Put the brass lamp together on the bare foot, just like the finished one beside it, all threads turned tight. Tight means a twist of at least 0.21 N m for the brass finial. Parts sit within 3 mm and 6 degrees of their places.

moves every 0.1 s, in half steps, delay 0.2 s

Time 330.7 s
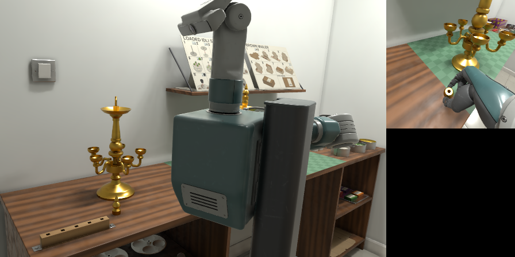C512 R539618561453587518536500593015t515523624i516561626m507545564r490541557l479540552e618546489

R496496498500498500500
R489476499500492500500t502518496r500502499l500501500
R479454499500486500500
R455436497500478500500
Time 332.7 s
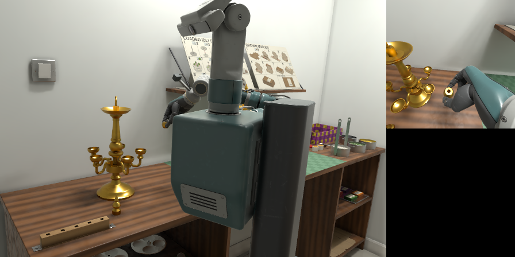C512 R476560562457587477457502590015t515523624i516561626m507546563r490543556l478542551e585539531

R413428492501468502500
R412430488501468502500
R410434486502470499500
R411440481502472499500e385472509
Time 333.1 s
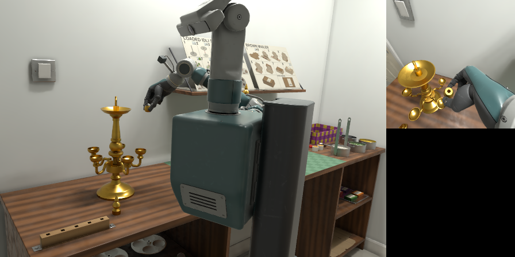C512 R457544561463587467437503578015t515523624i516561626m507546563r490543556l478542551e561543542

R416448474500474500500
R441462473501482502500
R464480477501490502500
R485492484501496502500
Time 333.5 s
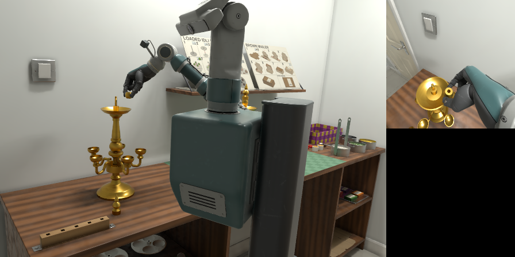C512 R438532558472587460422503563015t515523624i516561626m507546563r490543556l478542551e536538545

R494496489
hold
hold
hold
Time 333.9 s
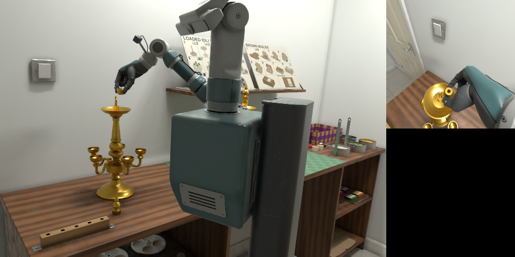C512 R433529555474588459419503559015t515523624i516561626m507546563r490543556l478542551e530537544

hold
hold
R503496495
R505496493
Rt501518496
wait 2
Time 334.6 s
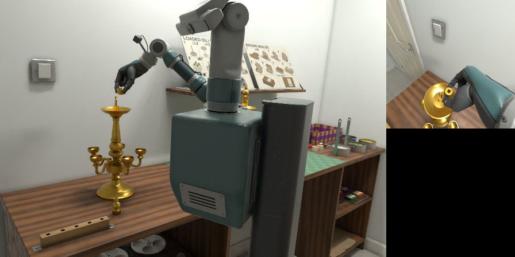C512 R433529555473587459419503559015t515523624i516561626m507546563r490543556l478542551e530537544

R493500485499498498500
R486502476
R485502474
R490502477
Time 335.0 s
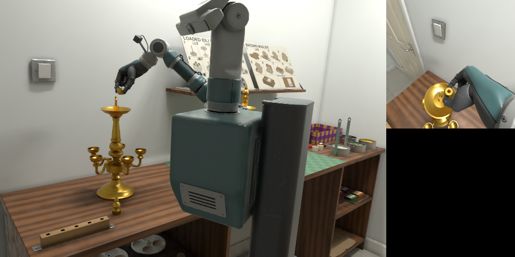C512 R433529554474587459419503558015t515523624i516561626m507546563r490543556l478542551e530537544

R496500485
R498500491
R498502494
R498504497
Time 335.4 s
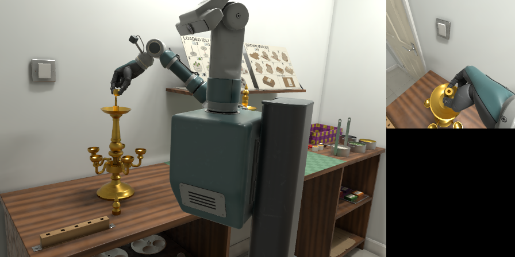C512 R431530550474587459419504558015t515523624i516561626m507546563r490543556l478542551e528538544

R498506497
R499506498
R500506497
R503504498
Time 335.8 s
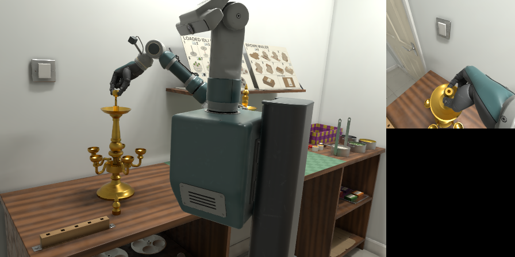C512 R430531550474587459419504558015t515523624i516561626m507546563r490543556l478542551e528538544

hold
R502500496
hold
hold
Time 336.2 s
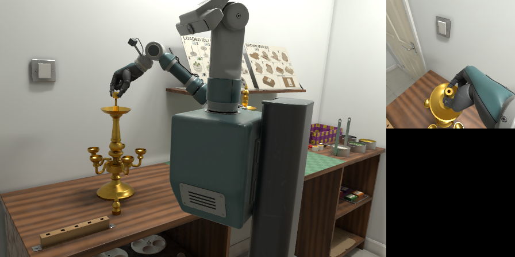C512 R430532550474587459419504558015t515523624i516561626m507546563r490543556l478542551e529539544

R500502497500496500500
R500508497500488500500
R499510498500482500500
R497508500500478500500
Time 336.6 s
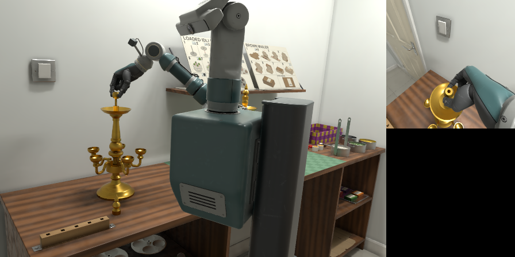C512 R430533550475587458418504557015t515523624i516561626m507546563r490543556l478542551e529539544

R498504497500476500500
R498502494500476500500
R498502494500476500500
R502498493501476502500
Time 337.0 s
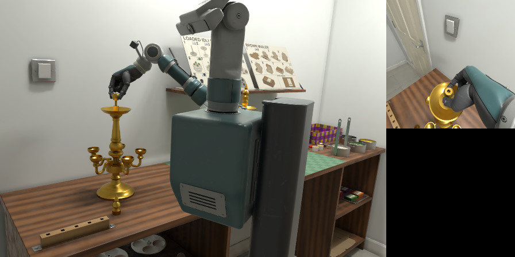C512 R430535550482587455410504544015t515523624i516561626m507546563r490543556l478542551e526540544

R503498495501474502500
R503500498500476500500
R500500500500484500500
R499502498
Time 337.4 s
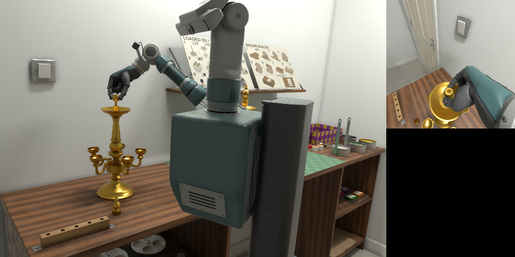C512 R430535549490587452404503527015t515523624i516561626m507546563r490543556l478542551e522540543

R500508497
R502518496
R500522497
R500520497
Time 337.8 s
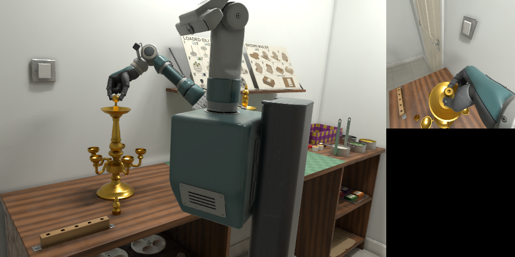C512 R430536549493587452402504520015t515523624i516561626m507546563r490543556l478542551e520540543

hold
R502502496
hold
hold
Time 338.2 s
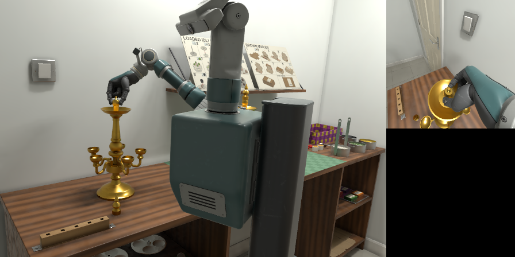C512 R430540549493587451402503520015t515523624i516561626m507546563r490543556l478542551e521542543

Rt501514497i502487496
R500500497t500505499i500496499
Rt500499500i500501500
Rt500499500i500501500
Rt500498500i500501500
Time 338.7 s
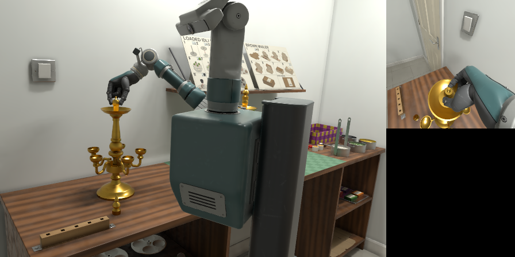C512 R430540549493587451402504520016t515523624i515562626m507546563r490543556l478542551e521542543

R502498496t500498500i500502500
Rt500495500i500507500m500500502r500499501l500499501
Rt500492500i500513500m500501504r500499502l500500503
Rt500496500m500499505r500498506l500499504
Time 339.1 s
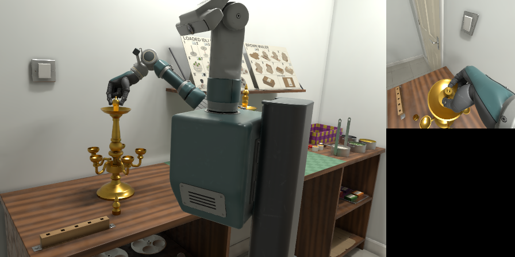C512 R430540550493587451402504520019t515521625i515564626m507546563r490543556l478542551e521542543

Rt500500499i500506499m499500506r500499504l501498506
Rt500503500m499499505r500499507
Rm500499505l500500502
R500498497r500499503l500500502
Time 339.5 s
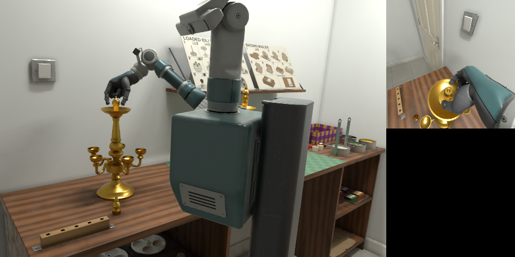C512 R430540549493587451402504520030t515515624i515576626m506545569r490541561l478540555e521542543

R502496499m500499502r500500501
R501494502
R505486513l501499501e494482499
R508478527
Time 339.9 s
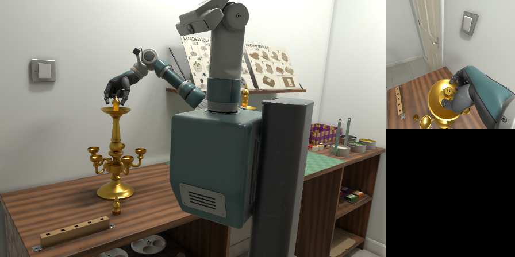C512 R430540550493587451402504520028t515518625i515576625m506544574r490540565l478540559e521542543

R512476534
R509478531
R505486519
hold
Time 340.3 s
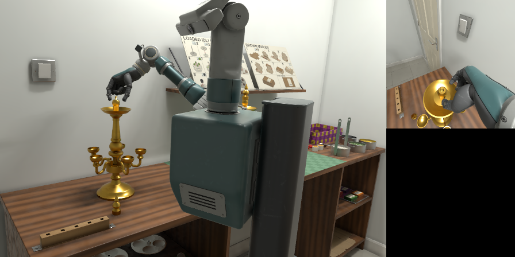C512 R431536555493587451402504520028t515518625i515576625m506544574r490540566l479539560e520538543

hold
hold
hold
Rt500497500i500504501m500500504
Rt499488501i502513502m499505523
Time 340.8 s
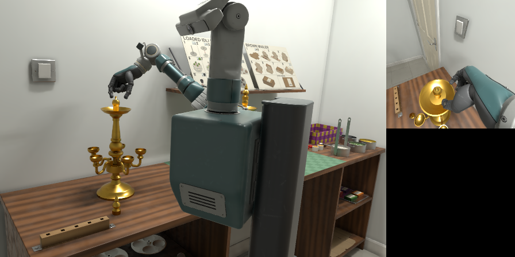C512 R432535558493587451402504520028t515518625i515576625m506544574r490540566l479539560e518537542

Rt500478500i505523500m499528543
Rt500475499i505520499m499552543
Rt500482497i506515497m501551524
Rm501535506
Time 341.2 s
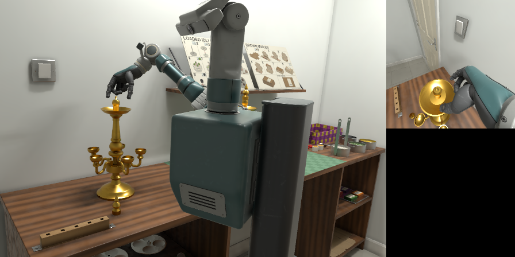C512 R432535558493587451402504520062t515501625i519595626m505559611r490540566l479539560e518537542

Rm501516500
Rt500499500
hold
hold
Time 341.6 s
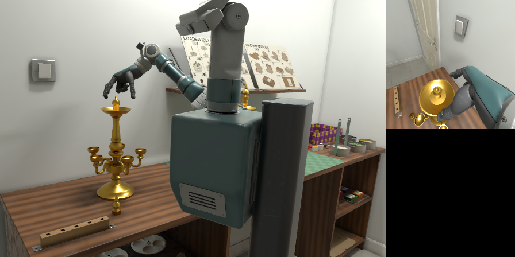C512 R432535558493587451402504520096t515488623i523602626m506605625r490540566l479539560e518537542

hold
R520482497503504500500t500503501i501500500m500497500
R541468494507508499500t500508502i500494500m500492500
R570468473513516497500t500511501i500491500m500488500
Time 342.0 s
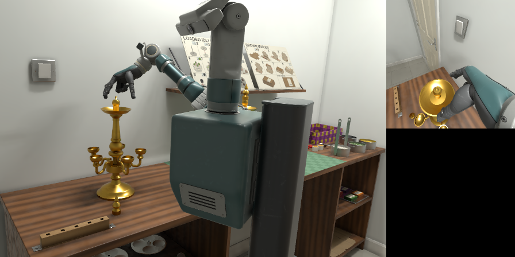C512 R432535558493587452402504521096t515488623i523602626m506606625r490540566l479539560e518537542

R587484449515520496500t500512500i500492499m500488500
R587512429516524495500t500510500i500492499m500488500
R571538419518524494500t500511500i500490500m500488500
R551560412518524494500t500513500i500489500m500488500
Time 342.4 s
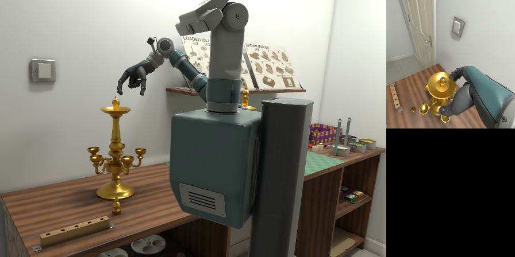C512 R446530552489591461406503533076t515501624i524591626m506592625r490540566l479539560e532538545

R533572413517524492500t500511500i500495500m500495500
R519582417515524490500t500503500i500496500m501495500e547506491
R507586421514522492500t500502500i500497500
R495588425514520492500t500502500
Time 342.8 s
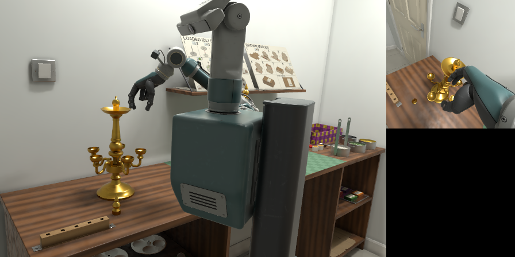C512 R456544535488596476413502550051t515515625i523581626m506580625r490540566l479539560e551542544

R486592430513520490500t500501500m500499500
R475594433511520491500t500503500i500498500m500498500
R469594438511518491500t500501500i500499500m499500500
R467596445509516493500
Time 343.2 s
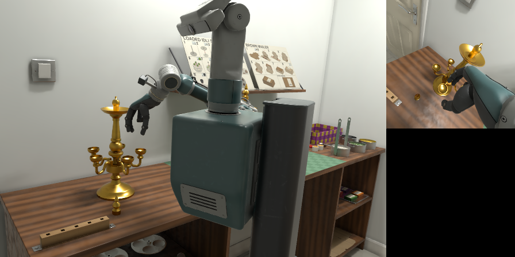C512 R455563521491599487422501563047t515516625i523578626m507577625r490540566l479539560e550544544

R463598450508516491500t500499500m500501500e421534496
R464600457508516491500
R465600462508514494500
R472602471506510495500
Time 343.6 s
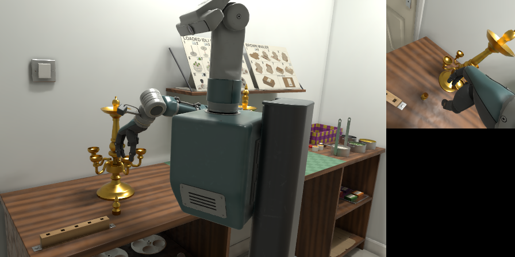C512 R447583510496600495430501572046t515516625i523577626m506577625r490540566l479539560e534551545

R480598480505508496500
R489576489503506498500
R495548494
R498524497502502499500e497504500
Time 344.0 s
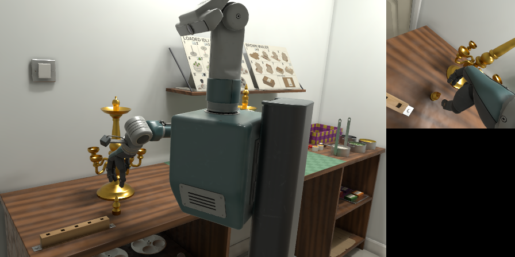C512 R442605505499600499436500577046t515516625i523577626m506577625r490540566l479539560e522561541

R500510497
hold
R500500497
hold
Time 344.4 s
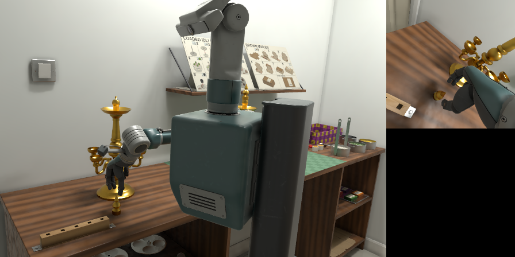C512 R441609505500600500437500578046t515516625i523577626m506577625r490540566l479539560e520564540

hold
R502514499
R502532499
R503544498
R500544497
R500546497
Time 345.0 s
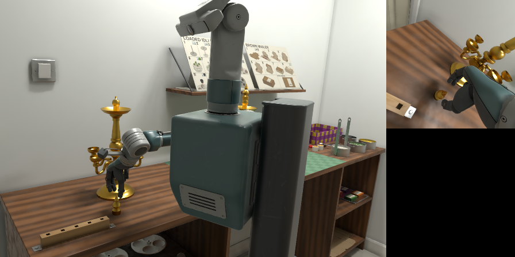C512 R442613505500600500437500578046t515516625i523577626m506577625r490540566l479539560e521565540

R500548497t500503500i500497500m500497500
R500544497t500505500i500495500m500495500
R500538497t500501500i500499500m500499500
R500526497t500507499i500496499m500497499l500500499
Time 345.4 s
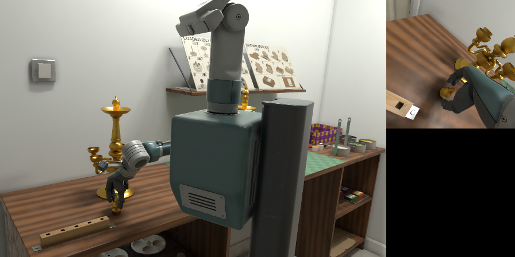C512 R442623505500600500437500577045t515517625i523576626m506577625r490540566l479539560e522570539

R502514499t500502500i500498500m500498500l500501500
R502504499t500506499i500496499m500497499
Rt501513497i500493499m500493498r500500497l500500498
Rt500499500i500501500m500500501r500500501l500499500
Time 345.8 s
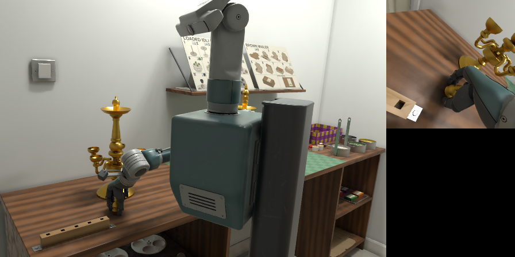C512 R441629505500600500437500577035t515522624i523571625m506572625r490540566l479539559e522573538

Ri500501501m500500501
Rt500500501i500500501r499500502l500500501
R500498497t501512498i500494499m500495498r499500498l500501498
Rt502521494i499490497m499491497r500500497l501500497
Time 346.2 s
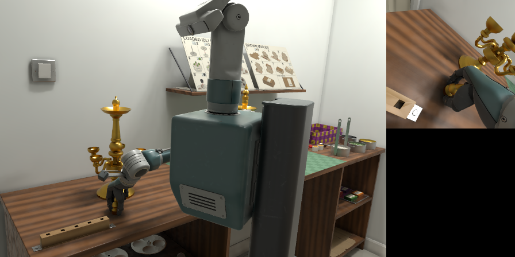C512 R442629505500600500437500577031t515524624i523570625m506570625r491540566l479539559e522573538

Rt499498501i501500500m500497501r500500501l500500501
Rt500504499i500497499m500499500r500500501l500500501
Rt501513496i499493498m500495498r500501498l500501499
Rt502522492i498489497m500492496r500500497
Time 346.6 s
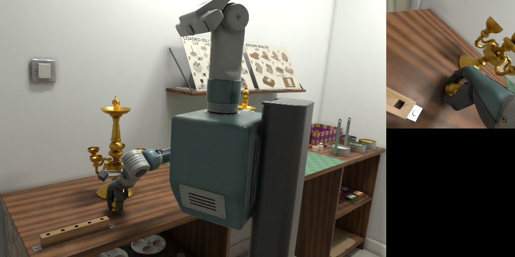C512 R442629505500600500437500577024t516529624i524567625m506567625r490540564l479539558e522573538

R500498497t502521494r500500497l501501497e500492503
R500488497t502520494m500491497r500500497
R500476497l501501498
R500462497r500500497l500500498
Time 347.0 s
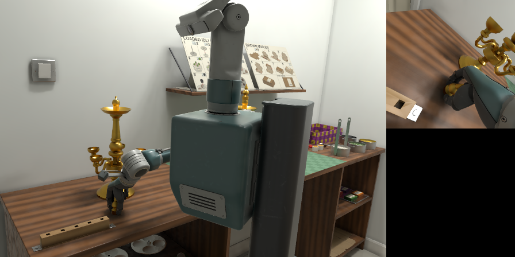C512 R442629505500600500437500577022t516530623i524567625m506567624r490541563l479540556e522572538

R502454499l500500498
R500460497r500501497l500500498
R500472497
R500484497r500501498l500501498
